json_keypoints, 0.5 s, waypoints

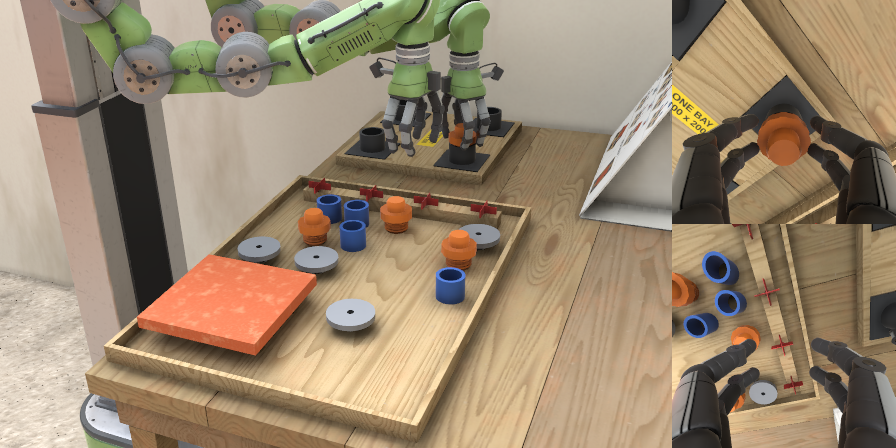R 566 31 954, 1 0 -100, 22 98 0, 61, tips 19 -38 147, 18 38 147, -18 38 147, -18 -38 147. L 591 265 877, 0 0 -100, 72 -69 0, 57, tips 18 36 146, 18 -36 146, -18 -37 146, -18 36 147. Base. Camera 1041 -1303 1515, -39 80 -46, 91 41 -5
{"right": {"points": [564.8, 31.4, 1073.8, 556.7, -8.3, 953.9, 574.4, 70.3, 953.8], "thumb": [18.7, -38.1, 147.0], "index": [18.4, 38.5, 146.7], "middle": [-18.4, 38.2, 146.5], "ring": [-18.4, -38.0, 146.6]}, "left": {"points": [590.0, 265.5, 997.5, 618.4, 239.0, 877.6, 562.7, 291.9, 877.4], "thumb": [18.2, 36.5, 146.0], "index": [18.4, -36.4, 146.3], "middle": [-18.4, -36.8, 146.2], "ring": [-18.4, 36.3, 146.5]}, "base": [0.0, 0.0, 0.000]}

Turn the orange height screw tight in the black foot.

{"right": {"points": [564.7, 31.2, 1074.0, 556.5, -8.7, 954.0, 574.3, 70.3, 953.9], "index": [18.4, 39.3, 146.6], "middle": [-18.4, 38.1, 146.6], "ring": [-18.4, -38.3, 146.6]}, "left": {"points": [589.8, 266.1, 997.2, 624.9, 280.8, 877.1, 554.5, 250.1, 877.3], "thumb": [18.2, 36.7, 146.1], "index": [18.4, -37.0, 146.3], "middle": [-18.4, -36.5, 146.2]}, "base": [-0.1, 0.1, 0.000]}
